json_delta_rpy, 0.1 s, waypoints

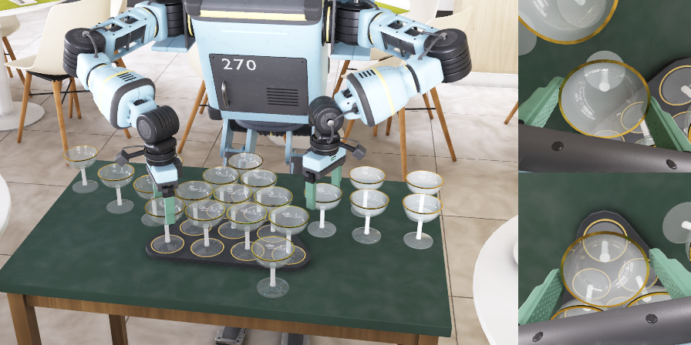R 563 -143 115, 0 0 -100, -86 -50 0, 100. L 438 212 106, 0 1 -100, 87 -50 -1, 91. Base. Camera 1907 310 960, -87 -15 -48, -17 99 -1

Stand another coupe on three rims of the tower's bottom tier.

{"right": {"position": {"x": -5.3, "y": -3.0, "z": 24.0}, "rotation": {"roll": 0.1, "pitch": -0.3, "yaw": 0.0}}, "left": {"position": {"x": -1.0, "y": -0.3, "z": 40.0}, "rotation": {"roll": -0.4, "pitch": -0.2, "yaw": -0.2}, "grip": 0.77}, "base": {"forward": -0.6, "left": 0.1, "turn_left": 0.0}}
